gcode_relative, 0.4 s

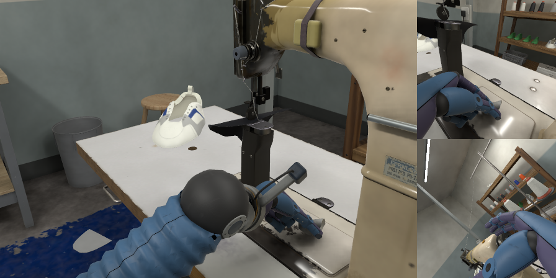R 541 -56 1221, -6 99 12, 100 6 6, 116, tips 15 -27 139, 23 111 142, 6 111 142, -11 111 137. L 687 311 786, 64 -38 -67, -50 -86 0, 0, tips 18 -36 144, 15 -52 143, 6 -37 65, -9 -36 57. Camera 271 -13 1176, 51 76 -40, 82 -57 -4

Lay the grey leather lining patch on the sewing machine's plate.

T1 G91 G1 X0.3 Y0.1 Z0.2
T2 G91 G1 X0.0 Y0.3 Z0.3 A0.0 B0.0 C0.1 S6.5
T2 M100 (thumb) -1.8 34.9 3.7
T2 M100 (index) -3.2 -33.0 8.1
T2 M100 (middle) -0.2 4.4 9.7
T2 M100 (ring) 0.0 2.3 6.2
